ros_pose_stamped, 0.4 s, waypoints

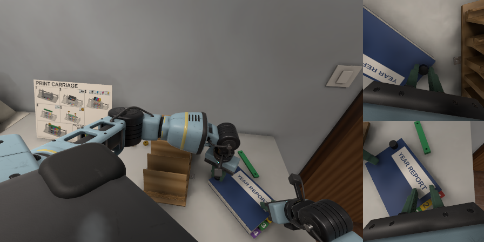R 516 -4 47, 37 41 -83, 74 -68 -1, 30. L 502 187 48, -1 0 -100, -9 100 0, 24. Base. Head 40 38. Camera 121 55 620, 60 50 -62, 64 -77 0
right_pose: {position: {x: 0.5159, y: -0.0045, z: 0.0470}, orientation: {x: -0.877, y: -0.385, z: -0.263, w: 0.118}}
right_gripper: {position: 0.0304}
left_pose: {position: {x: 0.5017, y: 0.1866, z: 0.0477}, orientation: {x: 0.045, y: -0.999, z: 0.001, w: 0.004}}
left_gripper: {position: 0.0237}
base: {forward: 0.0000, left: 0.0000, turn_left: 0.000}
head: {pan: 0.694, tilt: 0.670}

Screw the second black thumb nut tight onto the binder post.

right_pose: {position: {x: 0.5151, y: -0.0040, z: 0.0440}, orientation: {x: -0.877, y: -0.386, z: -0.260, w: 0.120}}
right_gripper: {position: 0.0303}
left_pose: {position: {x: 0.5031, y: 0.1839, z: 0.0476}, orientation: {x: -0.328, y: -0.945, z: 0.003, w: -0.001}}
left_gripper: {position: 0.0367}
